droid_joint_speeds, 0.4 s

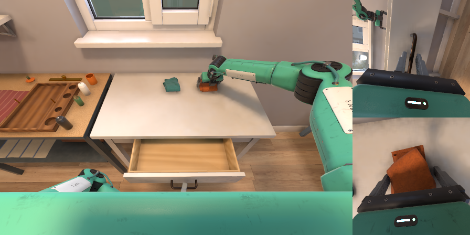R joints 85 25 -109 64 -104 49 -137, 814 -194 797, 43 4 -90, 9 -100 0, 110. L joints 27 14 -123 108 -63 -104 14, 254 -37 691, 95 -26 -17, -17 0 -98, 24. Torso joints 593. Base. Head 0 53. Camera 129 -1 1376, 60 0 -80, 0 -100 0

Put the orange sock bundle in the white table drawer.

[-0.01, -0.01, 0.00, -0.01, 0.00, -0.01, -0.01, 0.00, 0.00, 0.00, 0.00, 0.00, 0.00, 0.00, 0.00, 0.78, 0.000, 0.000, 0.000, 0.000, 0.00, 0.00]
